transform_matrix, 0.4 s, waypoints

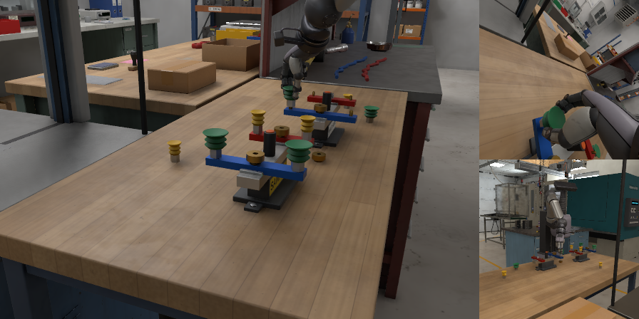R 431 -472 995, 0 0 -100, 50 -87 1, 28, tips 13 18 104, 20 59 105, 6 58 105, -8 36 47. Base. Camera 288 456 1204, 25 -90 -37, -96 -27 2
matrix: 0.866 0.500 0.003 0.431 0.500 -0.866 -0.005 -0.472 0.000 0.006 -1.000 0.995; gripper: 0.028; thumb: 0.013 0.018 0.104; index: 0.020 0.059 0.105; middle: 0.006 0.058 0.105; ring: -0.008 0.036 0.047
base: 0.000 0.000 0.000

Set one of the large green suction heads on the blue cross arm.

matrix: 0.866 0.500 -0.001 0.431 0.500 -0.866 -0.002 -0.471 -0.002 0.001 -1.000 0.984; gripper: 0.013; thumb: 0.016 0.044 0.096; index: 0.018 0.045 0.101; middle: 0.005 0.045 0.101
